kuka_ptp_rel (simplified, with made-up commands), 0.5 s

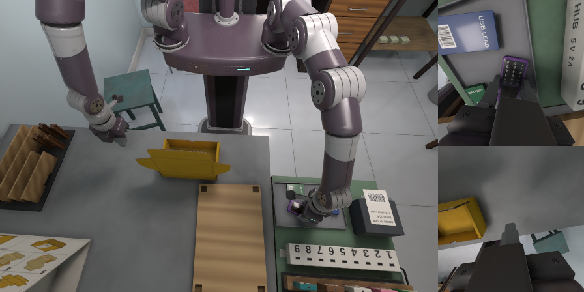R joints 24 29 29 101 -1 21 -23, 394 -337 154, 0 -1 -100, -1 -100 1, 0. L joints 15 80 3 57 0 39 52, 564 318 21, 1 0 -100, 92 -40 1, 46. Torso joints 778. Base. Camera 713 34 799, -45 -4 -89, -7 100 -1

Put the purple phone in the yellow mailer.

L: PTP_REL {A1 -4.62, A2 -22.75, A3 6.59, A4 22.94, A5 0.10, A6 -6.54, A7 -12.81}
L: GRIP(38.3)
